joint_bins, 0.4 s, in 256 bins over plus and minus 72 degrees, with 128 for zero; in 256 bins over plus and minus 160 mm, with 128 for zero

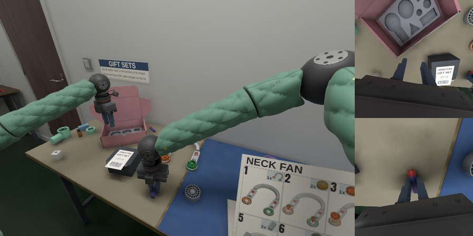R joints 110 -6 -114 109 -78 59 -85, 483 282 20, 0 0 -100, 23 -97 0, 16. L joints 37 79 -22 108 86 -107 13, 630 625 171, 0 0 -100, -17 -98 0, 36. Torso joints 565. Base. Camera 145 44 551, 82 34 -46, 38 -92 0

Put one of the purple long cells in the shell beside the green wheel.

133 133 133 127 136 133 123 21 128 128 128 128 128 128 128 84 128 128 128 128
